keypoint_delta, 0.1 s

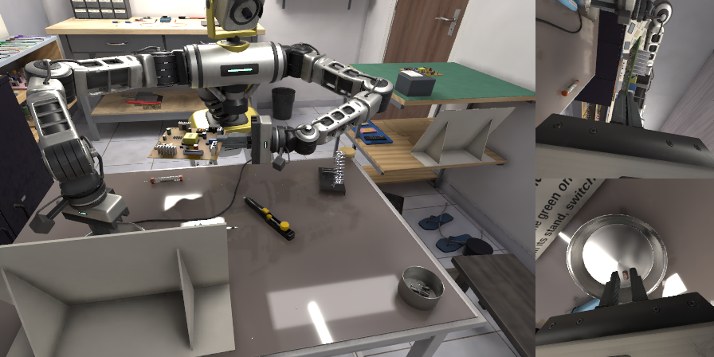R -316 477 447, 3 100 8, -97 1 26, 18. L -102 342 651, -99 0 -10, 0 -100 0, 1. Base. Camera 1242, 2 57 82, 100 -3 0

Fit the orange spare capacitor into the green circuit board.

R500511500500500500500500500 L500500500500504500500495500 B500500500
